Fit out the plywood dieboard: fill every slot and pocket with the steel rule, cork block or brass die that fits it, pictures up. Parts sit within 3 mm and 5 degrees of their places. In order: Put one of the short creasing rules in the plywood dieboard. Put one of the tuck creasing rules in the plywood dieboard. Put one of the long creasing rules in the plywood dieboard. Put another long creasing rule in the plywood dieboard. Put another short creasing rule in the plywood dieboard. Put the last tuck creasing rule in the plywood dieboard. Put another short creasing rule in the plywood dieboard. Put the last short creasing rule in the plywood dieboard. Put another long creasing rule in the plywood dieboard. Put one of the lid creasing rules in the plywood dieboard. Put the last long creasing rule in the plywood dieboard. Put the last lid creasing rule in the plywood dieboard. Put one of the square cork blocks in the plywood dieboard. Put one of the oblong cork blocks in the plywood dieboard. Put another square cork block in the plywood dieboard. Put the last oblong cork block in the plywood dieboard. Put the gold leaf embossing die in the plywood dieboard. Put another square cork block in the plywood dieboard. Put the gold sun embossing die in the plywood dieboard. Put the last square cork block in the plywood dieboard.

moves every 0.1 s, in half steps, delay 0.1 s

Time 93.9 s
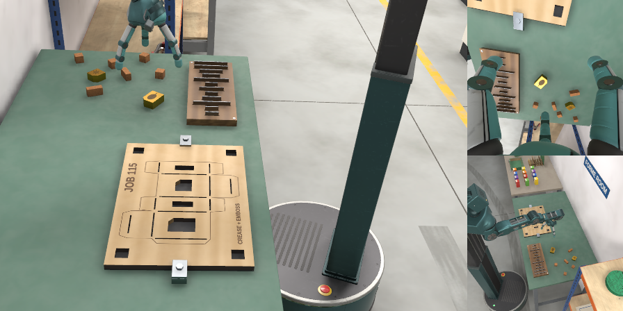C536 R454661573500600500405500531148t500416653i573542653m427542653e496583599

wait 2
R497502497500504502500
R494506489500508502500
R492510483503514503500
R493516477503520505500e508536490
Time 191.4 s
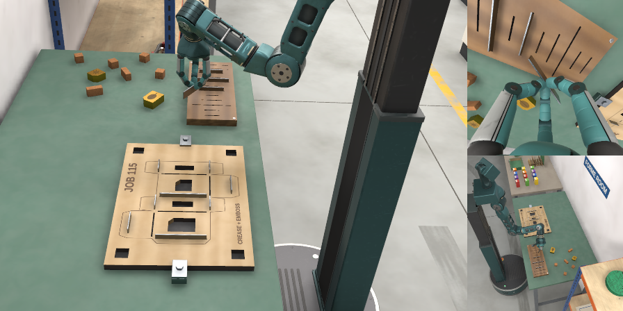C536 R481693596500600501502501400000t500494651i509505652m495503651e541657564

R489502374498432500500
R489502374498430500500
R491500375498430500500
R493500375498428500500
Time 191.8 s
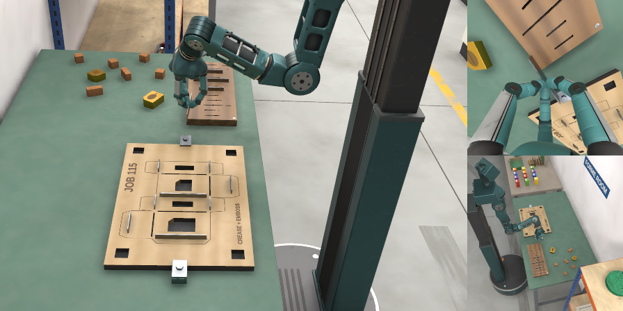C536 R479693566500600501556501417000t500494651i509505652m495503651e551659557

R497502374498428500500
R497500374498430500500
R499500373498430498500
R499500373498430498500
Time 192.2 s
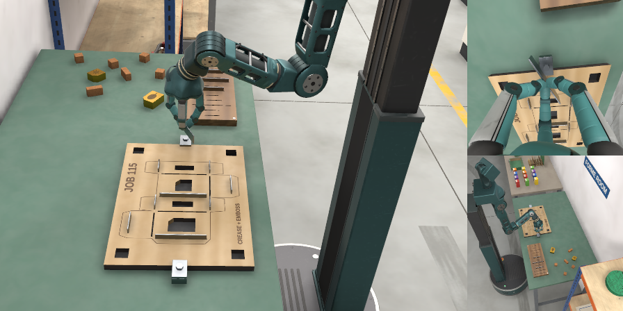C536 R479693543500600502587501451000t500494651i509505652m495503651e552659556

R500500371496430501500
R504500368496432501500
R505502366498432498500
R505504366498434498500
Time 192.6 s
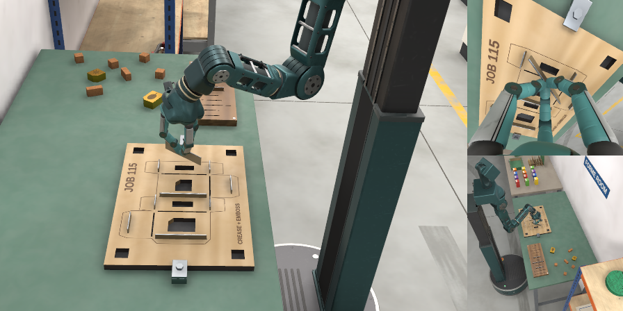C536 R480693516500600501600500500000t500494651i509505652m495503651e550658552

R508506369498438498500
R510508377498444500500
R508508398496454501500
R506508423496466499500
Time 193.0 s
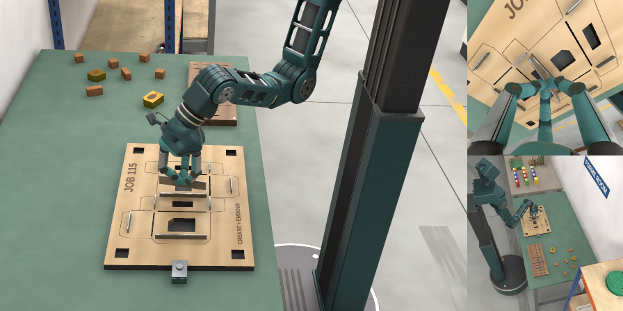C536 R483695487499600501589500546000t500494651i509505652m495503651e543656541

R504506454498480498500
R501504477498490500500
R500502492498496500500
hold
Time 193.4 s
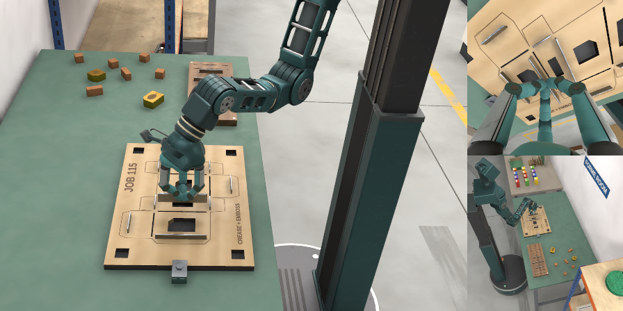C536 R484696481499600500584500554000t500494651i509505652m495503651e541655538

R498500500
hold
R500502500
R500512500502500502500
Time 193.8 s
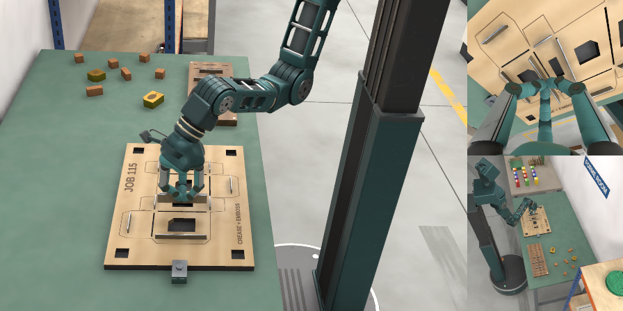C536 R483697481500600500584500555000t500494651i509505652m495503651e541655538

R498522500503502505500
R498526500
R500524500
R504520499
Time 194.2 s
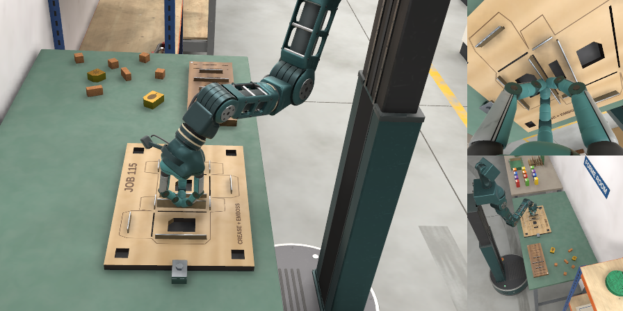C536 R483701481497600501584501554000t500494651i509505652m495503651e542655539

R506516501
R502516502501500496500
R498514500500500492500
R496510499
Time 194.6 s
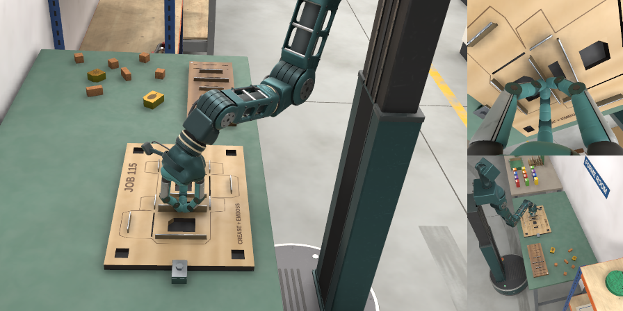C536 R484705481500600502584499554000t500494651i509505652m495503651e542655539

hold
R500498500
hold
Rt500528479m534481465
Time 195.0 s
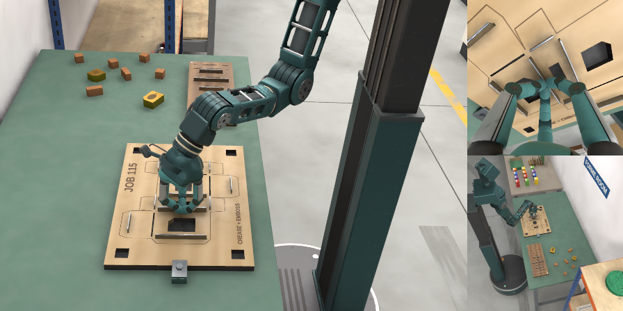C536 R483705481501600502584498554000t500494651i509505652m495503651e541655538

Rt500520486i471483475m526485476
Rt500504496i489493492m508495493
Rt500492502i503502500m494504501
Rt500491502i505503501m492504502
Rm492505502
hold
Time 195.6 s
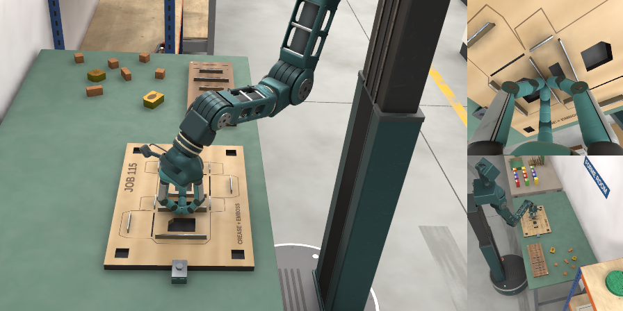C536 R483705481501600502584498554007t500488652i512507652m491505652e541655538

Rm498501500
hold
hold
R500496500
R500488500
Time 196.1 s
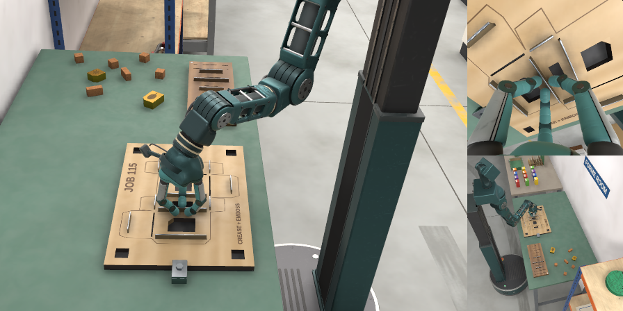C536 R483705481501600502584498554015t500484653i514508653m486508653e541655538

R500478500
R500466500498500500500
R500456502497500503500t500499500m499501500
R500462508498502502500
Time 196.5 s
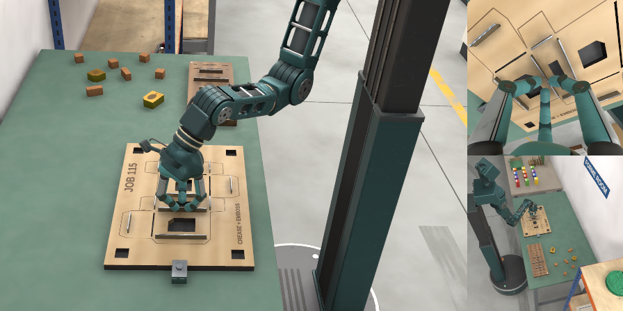C536 R483700481500600500584499554015t500484653i514508653m486508653e541655538

R500472520500506500500t500499500
R496482548500516500500
R495488579500526500500
R494494612500538500500
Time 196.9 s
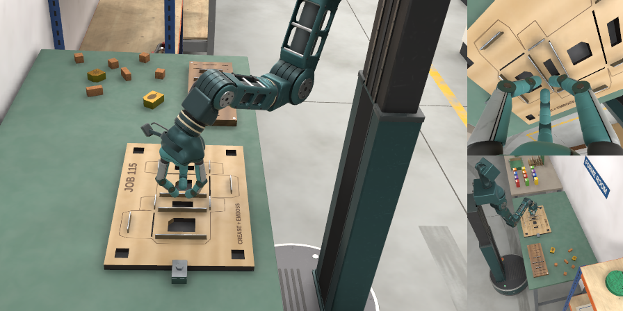C536 R483694485499600500587501549016t500483653i514508653m485509653e542656540

R494496630500548500500
R498500640502554500500
R500500641502556500500
R502502641502558500500
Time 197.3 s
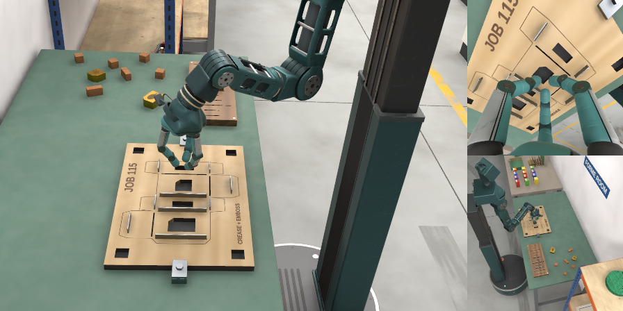C536 R482693515500600499599500513016t500483653i514508653m485509653e552659554

R504502638502560500500
R508502638502564500500
R510500637502566500500
R512500637502566500500
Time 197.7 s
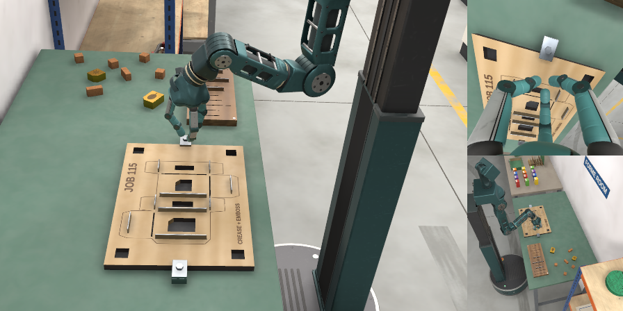C536 R483694541500600499597500475016t500483653i514508653m485509653e558659558

R512500637502568500500
R515500634502568500500
R517502633504568499500
R519502633504568499500
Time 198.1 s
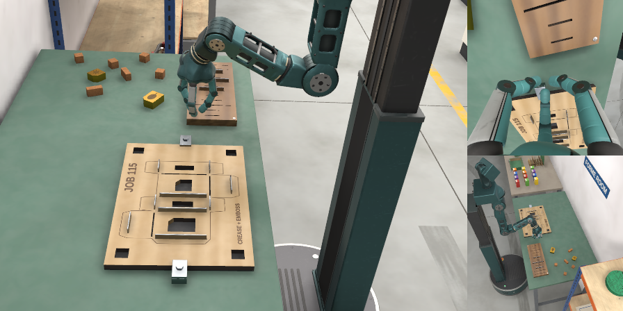C536 R486693573500600499569499428016t500483653i514508653m485509653e560659558

R521504635502566500500
R523504632502562500500
R523506624502558498500
R520508602502548498500
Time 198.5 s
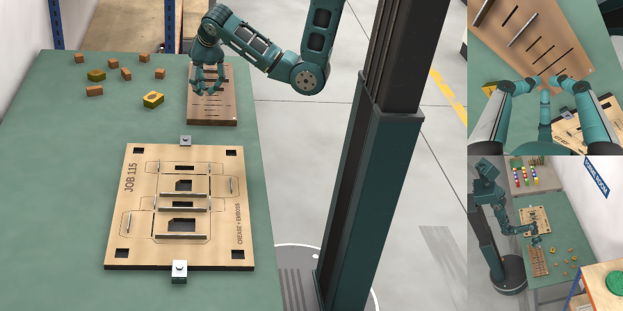C536 R490694597499600499534499406016t500483653i514508653m485509653e555659560

R515508577504536499500
R508506547504522499500
R503502524502510500500
hold
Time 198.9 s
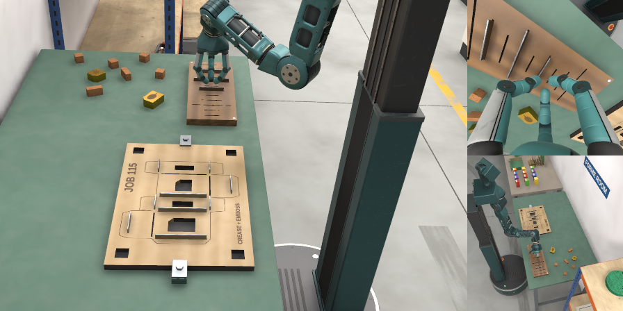C536 R494696615500600500506500400016t500483653i514508653m485509653e548658565

R500500502
hold
hold
R500512502
R500524502
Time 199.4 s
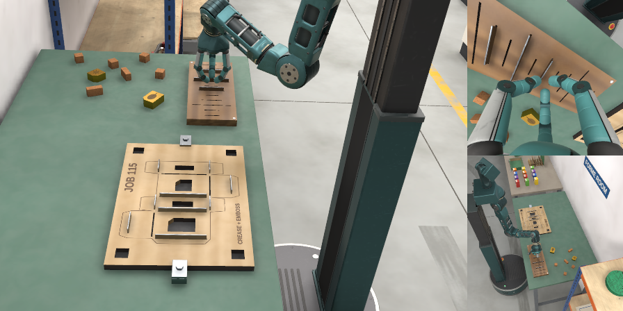C536 R494696615500600500505500400016t500483653i514508653m485509653e548658565

R502532502
R500532500t500503500i497498500m503499500
R500524500t500505500i495497500m504497500
R500516500t500505500
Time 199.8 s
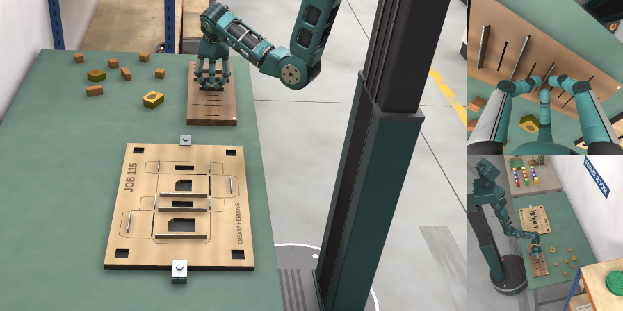C536 R494702616500600500505500400014t500485653i513507653m486508653e550658564

R500508500t500505500i495497500m505497500
R500504500t500505500i495497500m505497500
Rt500500499i499500500m505497500
Ri500500499m506497499
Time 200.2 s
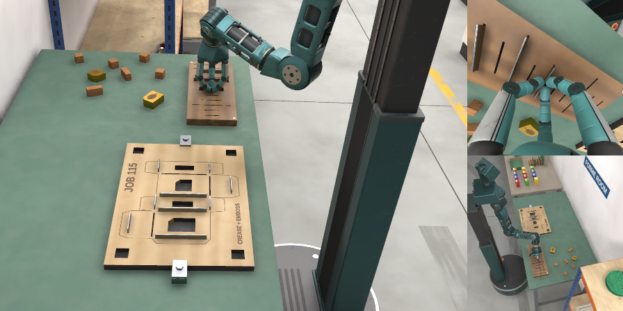C536 R494704616500600500505500400004t500489654i509505654m491505653e550658564

Rt500509495i489494493m509495494
Rt500522488i474485481m523487482
Rt500532479i464479467m533481467
Rt500533477i464479464m535480464
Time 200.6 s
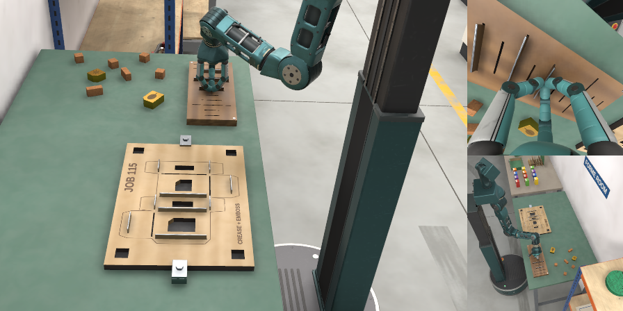C536 R494704616500600500505500400000t500490652i506503652m494503652e550658564

R500498500m534480465
R500490500m534480465
R500478500
R500464500i464479464
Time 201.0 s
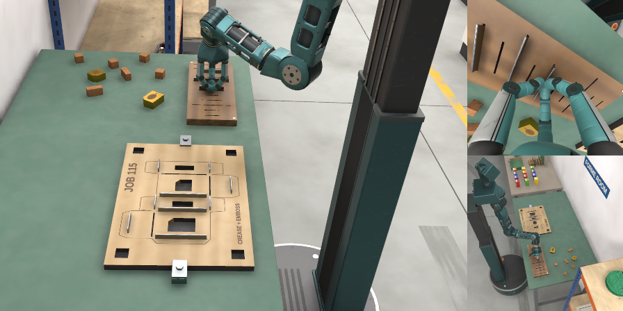C536 R494703616500600500505500400000t500490652i505503651m495503651e550658564

R500456500
R501464494500498500500
R498478482500494500500
R496488456500486500500
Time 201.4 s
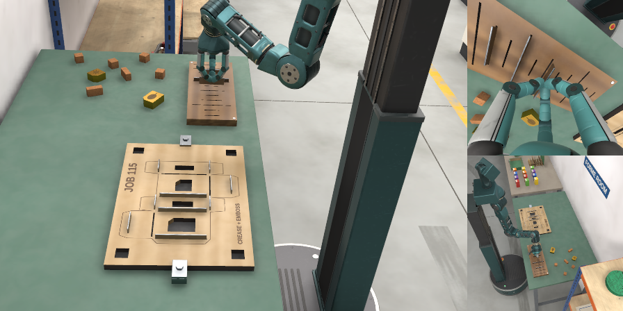C536 R494695615500600500506500400000t500490652i505503651m495503651e549658564

R492492428500478500500
R492496399500466500500
R492498381500458500500
R495500374498452500500
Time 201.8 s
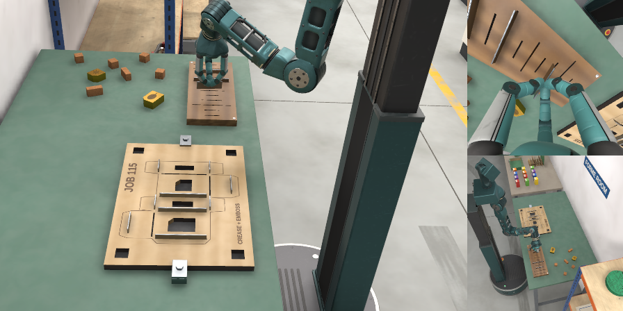C536 R493694598500600501526501403000t500490652i505503651m495503651e557659559

R495500374498450500500
R497500376498448500500
R499500375498446498500
R502500377498444498500
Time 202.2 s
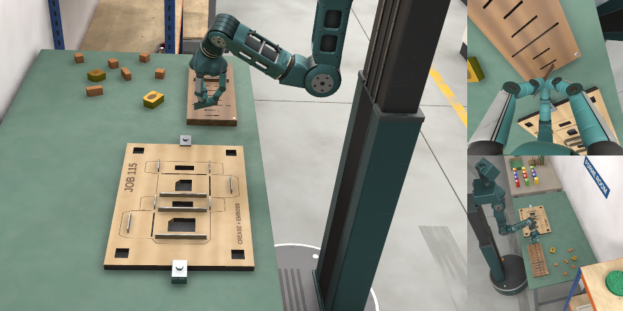C536 R492693572500600501559501419000t500490652i505503651m495503651e565659559

R504500376498442500500
R507502374496442501500
R509502373496442501500
R511502375498444498500
